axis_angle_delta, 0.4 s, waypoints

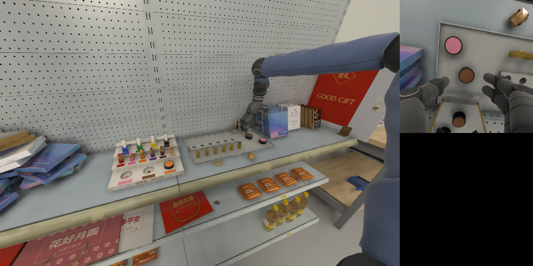R 763 -577 77, 0 4 -100, -10 99 4, 72, tips 0 -48 177, 15 46 178, -15 46 178. Base. Head -18 28. Camera 142 -36 450, 84 -27 -47, -31 -95 0

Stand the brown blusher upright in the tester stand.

position: -0.1 0.1 -1.5; rotation: -0.63 0.32 -0.71 0.7; gripper: 5.2; thumb: 0.0 1.2 0.0; index: 0.0 -1.2 0.0; middle: 0.0 -1.2 0.0
base: 0.0 0.0 0.0
